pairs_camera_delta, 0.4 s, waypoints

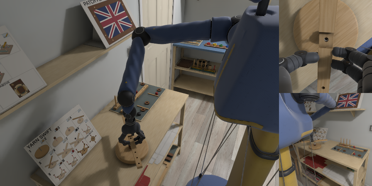R -45 312 1289, 4 79 61, 96 -19 18, 24, tips 0 -24 158, 15 22 160, -15 22 159. Base. Camera 1112, -4 -82 -58

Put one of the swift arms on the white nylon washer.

position x=+0 y=+6 z=+5 rotation rx=+0.1 ry=-0.1 rz=+0.1 grip=-15 thumb thumb_x=+0 thumb_y=+13 thumb_z=-6 index index_x=+0 index_y=-14 index_z=-8 middle middle_x=+0 middle_y=-13 middle_z=-5 | base forward=+0 left=+0 turn_left=+0.0
